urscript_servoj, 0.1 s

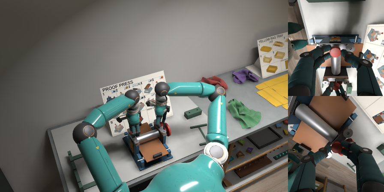R joints 131 75 -70 113 -63 101 -54, 426 -175 179, 1 0 -100, 58 -81 1, 22, tips 0 -20 146, 12 20 147, -12 19 147. L joints 153 42 -97 90 -52 84 62, 451 -20 179, 1 0 -100, 98 -19 1, 22, tips 0 20 146, 12 -19 147, -12 -19 147. Torso joints 376. Base. Camera -371 443 1177, 65 -42 -63, -54 -84 0
servoj([2.2900, 1.3114, -1.2268, 1.9795, -1.1058, 1.7661, -0.9506]) # right
rq_move(211) # right
set_thumb([0.000, -0.020, 0.146]) # right
set_index([0.012, 0.020, 0.147]) # right
set_middle([-0.012, 0.019, 0.147]) # right
servoj([2.6785, 0.7406, -1.6979, 1.5705, -0.9107, 1.4718, 1.0820]) # left
rq_move(210) # left
set_thumb([0.000, 0.020, 0.146]) # left
set_index([0.012, -0.019, 0.147]) # left
set_middle([-0.012, -0.019, 0.147]) # left
set_torso([0.376])
set_base([0.000, 0.000, 0.0000])

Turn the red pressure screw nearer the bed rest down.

servoj([2.2886, 1.3131, -1.2252, 1.9816, -1.1060, 1.7653, -0.9580]) # right
rq_move(243) # right
set_thumb([0.000, -0.006, 0.140]) # right
set_index([0.012, 0.011, 0.143]) # right
set_middle([-0.012, 0.010, 0.143]) # right
servoj([2.6793, 0.7410, -1.6985, 1.5725, -0.9109, 1.4713, 1.0879]) # left
rq_move(244) # left
set_thumb([0.000, 0.002, 0.137]) # left
set_index([0.012, -0.006, 0.142]) # left
set_middle([-0.012, -0.005, 0.141]) # left
set_base([0.000, 0.000, 0.0001])
